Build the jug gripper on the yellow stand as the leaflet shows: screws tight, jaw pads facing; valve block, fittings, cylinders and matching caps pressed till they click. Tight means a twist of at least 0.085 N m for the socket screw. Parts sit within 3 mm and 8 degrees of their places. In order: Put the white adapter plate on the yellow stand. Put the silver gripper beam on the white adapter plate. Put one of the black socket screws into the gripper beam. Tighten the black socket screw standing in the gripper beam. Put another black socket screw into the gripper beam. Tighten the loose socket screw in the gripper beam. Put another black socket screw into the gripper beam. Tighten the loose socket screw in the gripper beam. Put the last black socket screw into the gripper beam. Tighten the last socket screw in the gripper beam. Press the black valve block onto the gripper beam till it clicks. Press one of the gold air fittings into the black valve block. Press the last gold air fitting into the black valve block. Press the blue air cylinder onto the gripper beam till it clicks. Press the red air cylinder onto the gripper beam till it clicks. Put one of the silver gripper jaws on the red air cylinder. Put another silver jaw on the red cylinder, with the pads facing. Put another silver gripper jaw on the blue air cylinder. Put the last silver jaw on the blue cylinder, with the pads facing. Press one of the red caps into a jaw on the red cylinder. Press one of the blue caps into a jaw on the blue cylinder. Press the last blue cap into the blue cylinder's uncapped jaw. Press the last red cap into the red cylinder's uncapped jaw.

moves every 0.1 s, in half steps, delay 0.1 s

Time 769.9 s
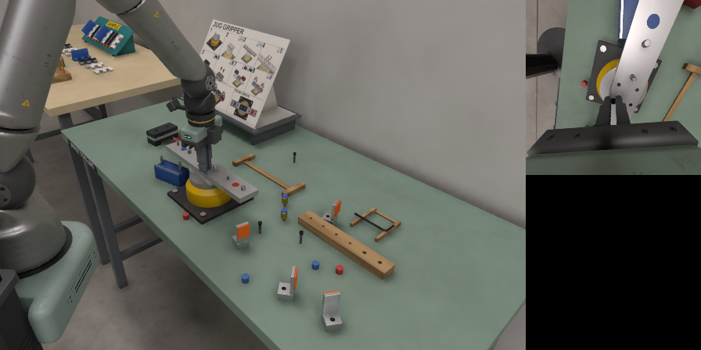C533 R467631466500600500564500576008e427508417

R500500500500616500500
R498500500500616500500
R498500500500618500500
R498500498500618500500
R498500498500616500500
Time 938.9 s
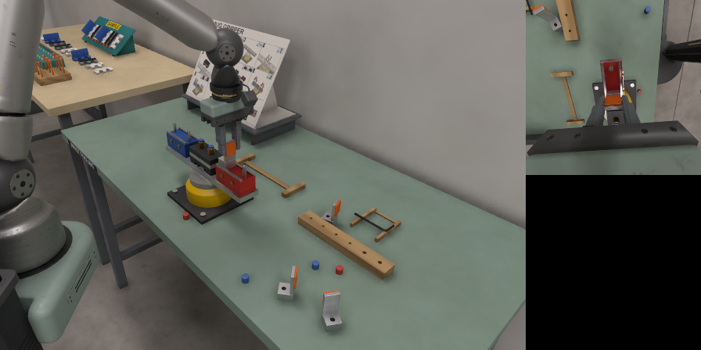C533 R484611453500600500425500434029e408507432

hold
hold
hold
R500468500
R504436499
R518428496500498500500
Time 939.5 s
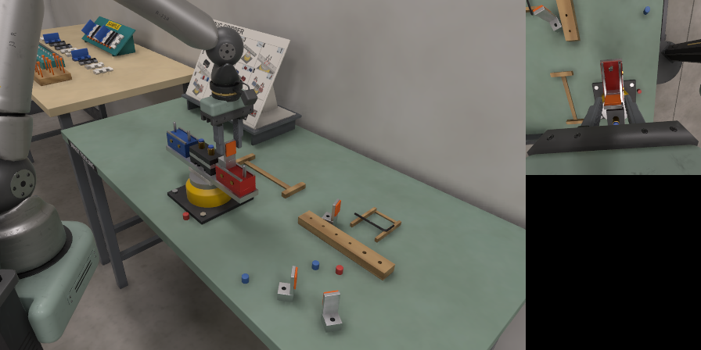C533 R484606453500600500425500434039e406505429

R540444495498494502500
R571480490498490502500
R595518485500486500507
R605546484500486500500
R605558484500486500500
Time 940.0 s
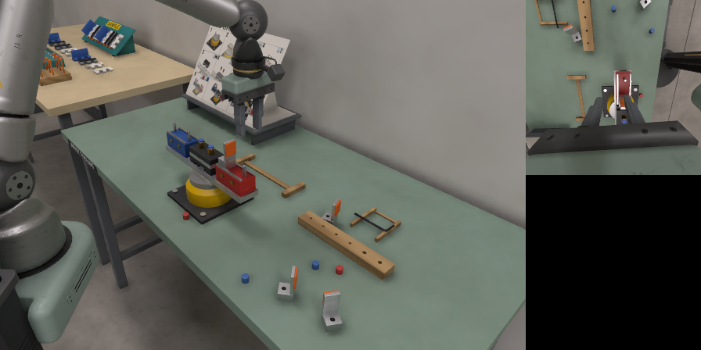C533 R501600451499600500431499428046e420512436

R603568484500486498500
R601572482502486498500
R599576482502486498500
R597578485500486500500
R593580485500486500500
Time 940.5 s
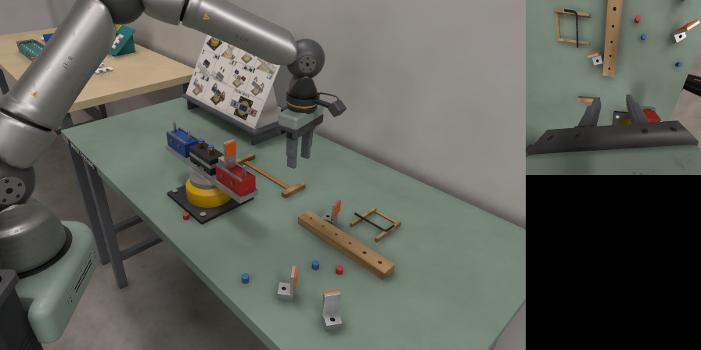C533 R529619446499600500441499419046e447532440

R587580486502488498500
R569568488502490498500
R546550494500494498500
R524526497
hold
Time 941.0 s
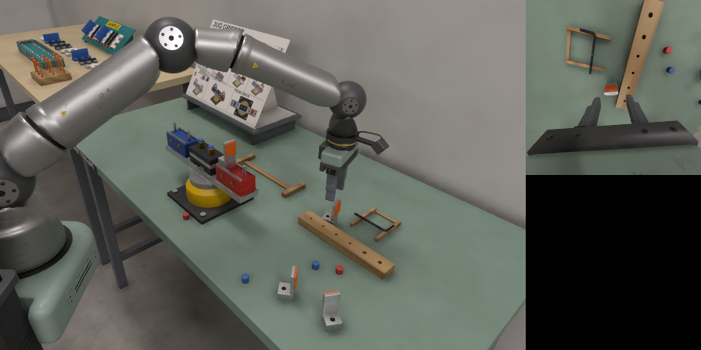C533 R547636443499600499449499414046e462549438

hold
hold
hold
hold
R500526502500498500500
R498548502
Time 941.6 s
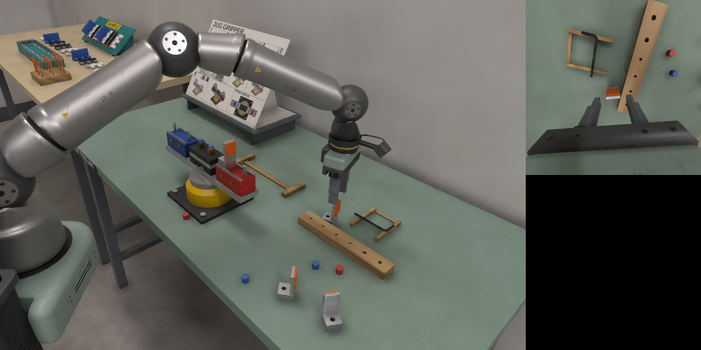C533 R547636443500600500449500414046e462550438

R498548500
R500534498
R500520498
hold
hold
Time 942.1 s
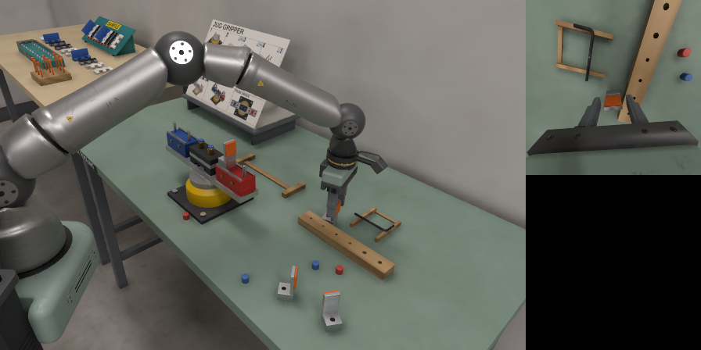C533 R547646443500600499449499414046e464553438

R500500500502500500460
R500500500502500500460
R500498500500500500465
hold
hold
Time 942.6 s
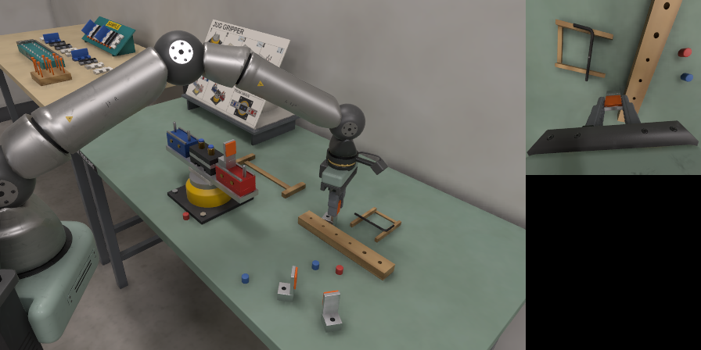C533 R547646443500600500449500414029e464553438

hold
R500468500
R498438500500496500500
R484424500500476498500
R468428502500456500500
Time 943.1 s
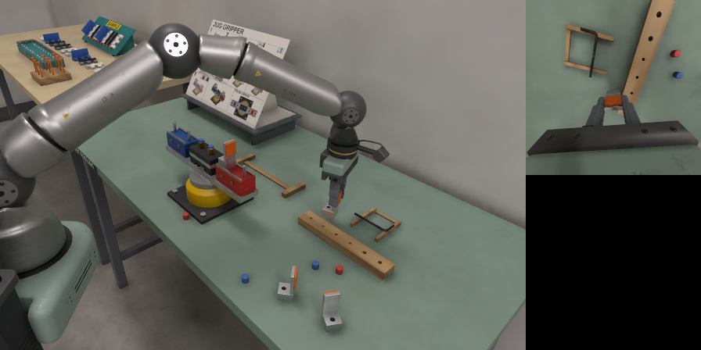C533 R546635443500600500456500410029e460546437

R456430502500440500500
R450434501500430502500e454434490
R446438503498424502500e452438488
R446444503498422500500
R446448501500422500500
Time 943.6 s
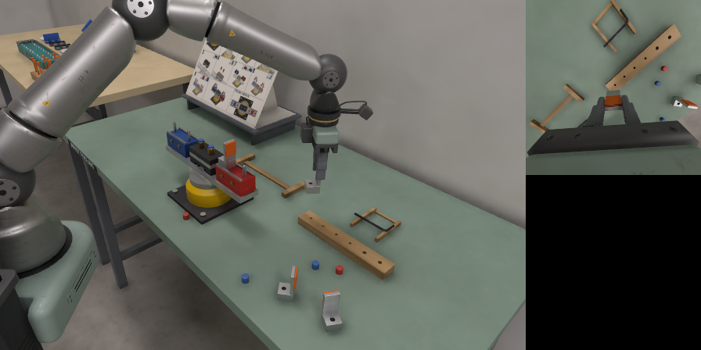C533 R532618444500600500521500402029e448528433

R444450502500422502500
R444454504498420502500
R444456504500418500500
R442458504500418500500
R442462502500418502500
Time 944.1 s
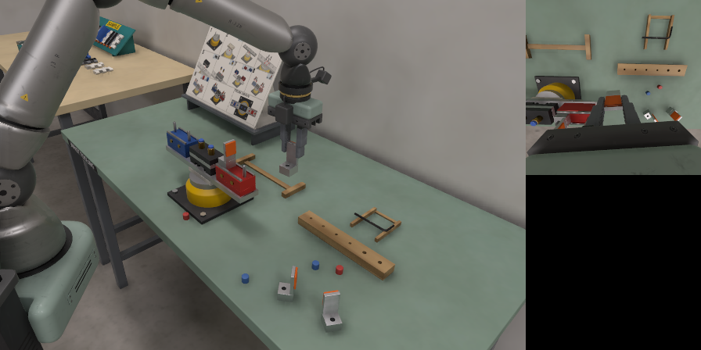C533 R516605444501600500583500445029e434513424

R442466504500418502500
R442468502500416500500
R440472502500416500500
R440476502498416500500
R440486502498414500500
